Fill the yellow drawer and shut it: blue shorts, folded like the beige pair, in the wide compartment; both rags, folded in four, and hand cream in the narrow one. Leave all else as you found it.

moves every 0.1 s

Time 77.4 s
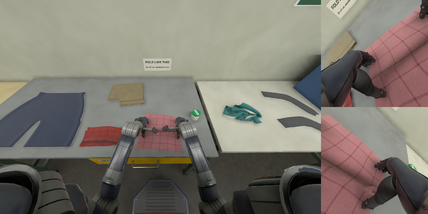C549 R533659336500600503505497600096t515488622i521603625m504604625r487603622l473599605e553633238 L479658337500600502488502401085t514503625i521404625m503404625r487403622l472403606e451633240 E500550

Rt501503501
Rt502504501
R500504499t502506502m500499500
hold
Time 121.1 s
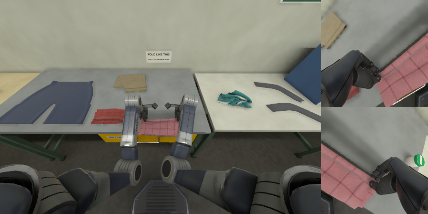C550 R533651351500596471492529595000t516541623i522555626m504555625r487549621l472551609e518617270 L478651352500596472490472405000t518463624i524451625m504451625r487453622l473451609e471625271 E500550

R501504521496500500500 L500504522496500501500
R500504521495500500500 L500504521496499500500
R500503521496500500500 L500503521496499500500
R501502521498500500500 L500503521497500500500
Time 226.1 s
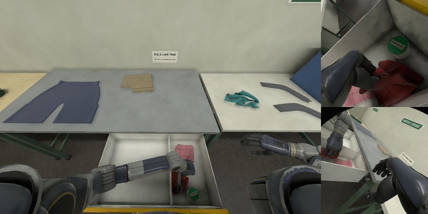C550 R620642298464591521422458546060t515510624i521584625m504585625r487585622l472587610e602617234 L540690277486599500401486502000t516463624i519448626m504450626r488453622l473451610e445630265 E500550

L513515500501500503500
L514514499500500503500
L514513499500500503500
L515510499500500503500
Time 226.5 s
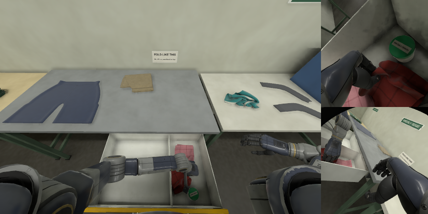C550 R620642298464591521422458546060t515510624i521584625m504585625r487585622l472587610e601617234 L547697277480598500402480502000t516463624i519448626m504450626r488453622l473451610e454627273 E500550

L516506499500499503500
L516503499e523494507
L514502499501500501500e520496501
L511501499500500501500e516497499
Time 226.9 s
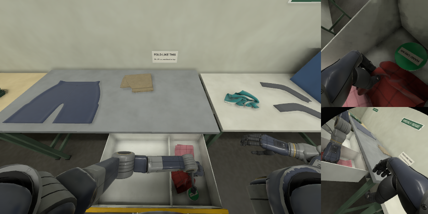C550 R620642298464591521422458546060t515510624i521584625m504585625r487585622l472587610e601617234 L553699277477597500403477501000t516463624i519448626m504450626r488453622l473451610e464624277 E500550

L507500499500500501500e511498500
L503499499
hold
hold
hold
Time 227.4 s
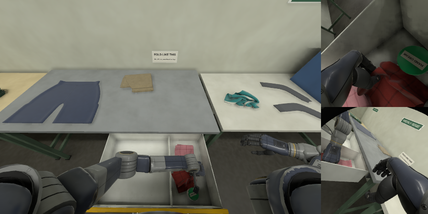C550 R620642298464591521422458546060t515510624i521584625m504585625r487585622l472587610e601617234 L555698277476597500403476501000t516463624i519448626m504450626r488453622l473451610e467624277 E500550

L499500499
Lt502476490i501516493m501507496l499499500
L499498500t501485495i501508497m500501498r499495500l499495500
L498497500t499496499i503496500m500494499r499489501l499491500
L498496500t499511501i502485500m500483500r500481500l500484500
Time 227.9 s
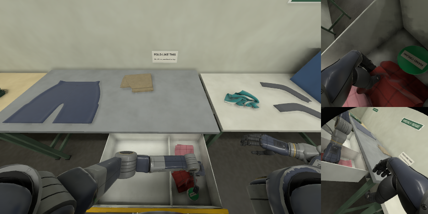C550 R620642298464591521422458546060t515510624i521584625m504585625r487585622l472587610e601617234 L555698277476597500403476501001t516462624i520445626m504446625r487445622l472444610e466624277 E500550

Lt498515501i502482500m500483500l500486500
Lt499515500i501485499m500486500r501492499
Lt500506500i501494499m500495500r500494500l500492500
Lt500501500i500500499r500496500
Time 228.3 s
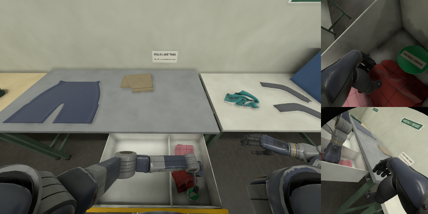C550 R620642298464591521422458546060t515510624i521584625m504585625r487585622l472587610e601617234 L554698277476597500403476501032t515477624i521429625m504430625r488433622l472432610e466624277 E500550

Li500501500
L500497499500501499500t500499500
L503493499
L505489499500500498500
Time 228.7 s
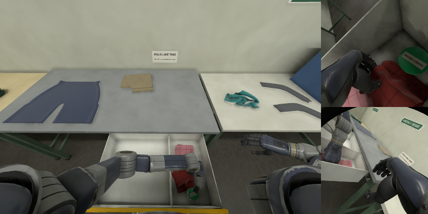C550 R620642298464591521422458546060t515510624i521584625m504585625r487585622l472587610e601617234 L555696277476597500403476502031t515476625i521430625m504430625r488430622l472428610e466624277 E500550

L506483499501500496500
L505479499501500495500
L502477499500500495500
L499476500500500495500
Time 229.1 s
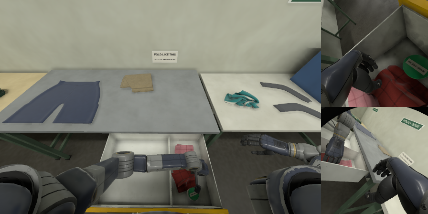C550 R620642298464591521422458546060t515510624i521584625m504585625r487585622l472587610e601617234 L558687277484599501401484502031t515476625i521430625m504430625r488430622l472428610e463624277 E500550

L497476500500500494500
L495478500500499495500t500501500i500499500m500499500r500499500l500499500
L492479501500499496500
L488478502500499496500t500502500r500499500
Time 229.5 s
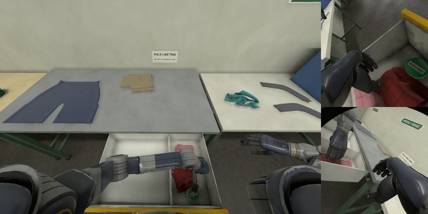C550 R620642298464591521422458546060t515510624i521584625m504585625r487585622l472587610e601617234 L556677278492600501400492501032t515476625i521430625m504430625r488429622l472427610e458626274 E500550

L485479503500499495500t500501500m500499500
L484480503500499495500t500501500i500499500m500499500r500499500l500499500
L483482504500499496500
L482483504500499497500t500501500i500499500m500499500r500499500l500498500
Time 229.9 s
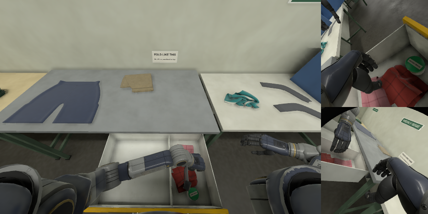C550 R620642298464591521422458546060t515510624i521584625m504585625r487585622l472587610e602617234 L549669280499600501400499499034t515477624i521429625m504429625r488428622l473426610e450630267 E500550

L483484504500498497500
L484485505500497497500t500502500i500499500m500499500r500499500
L483486506500497498500
L482486506500496498500i500499500m500499500r500499500l500499500
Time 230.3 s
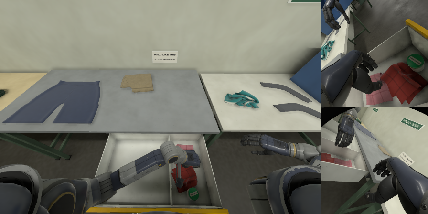C550 R620642298464591521422458546060t515510624i521584625m504585625r487585622l472587610e602617234 L542662283503600501400503495037t515479624i521428625m504428625r488427622l473425610e446632257 E500550

L481487506500496498500
L480488507501496498500t500501500i500499500m500499500r500499500
L480488508501496498500
L480490508500497498500i500499500m500499500r500499500l500499500
